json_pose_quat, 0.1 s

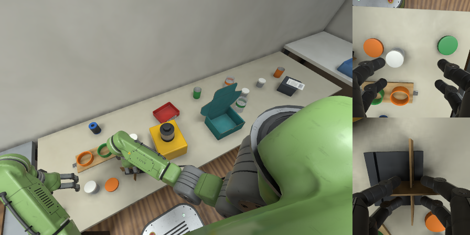R 436 25 67, -1 0 -100, -92 39 0, 29, tips 19 -23 146, 18 22 147, -18 22 147, -18 -22 146. L 421 300 188, 0 0 -100, 0 100 0, 79, tips 18 47 147, 18 -48 147, -18 -48 147, -18 48 147. Base. Camera 96 -35 854, 52 -29 -81, -48 -88 0
{"right": {"position": [0.436, 0.025, 0.067], "rotation": [0.003, 0.554, -0.832, 0.000], "gripper": 0.029, "thumb": [0.019, -0.023, 0.146], "index": [0.018, 0.022, 0.147], "middle": [-0.018, 0.022, 0.147], "ring": [-0.018, -0.022, 0.146]}, "left": {"position": [0.421, 0.300, 0.188], "rotation": [0.001, -0.001, -1.000, 0.000], "gripper": 0.079, "thumb": [0.018, 0.047, 0.147], "index": [0.018, -0.048, 0.147], "middle": [-0.018, -0.048, 0.147], "ring": [-0.018, 0.048, 0.147]}, "base": [0.000, 0.000, 0.000]}

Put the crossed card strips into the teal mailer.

{"right": {"position": [0.435, 0.025, 0.052], "rotation": [0.002, 0.554, -0.832, 0.000], "gripper": 0.021, "thumb": [0.019, -0.019, 0.146], "index": [0.018, 0.017, 0.147], "middle": [-0.018, 0.017, 0.147], "ring": [-0.018, -0.017, 0.146]}, "left": {"thumb": [0.018, 0.048, 0.147]}}
